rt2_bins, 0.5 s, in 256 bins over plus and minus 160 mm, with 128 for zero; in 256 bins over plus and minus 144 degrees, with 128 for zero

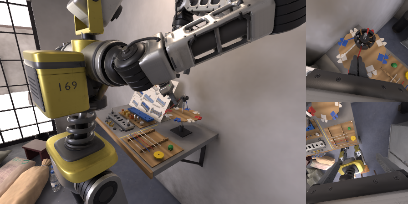R 258 -179 395, -17 3 -98, -16 -99 0, 110. L 501 -40 175, 36 -43 -83, -89 -43 -16, 2. Base. Camera -196 -496 454, 70 64 -32, 68 -73 3

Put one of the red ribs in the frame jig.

0 128 128 128 128 128 128 0 128 128 128 128 128 128 223 128 128 128
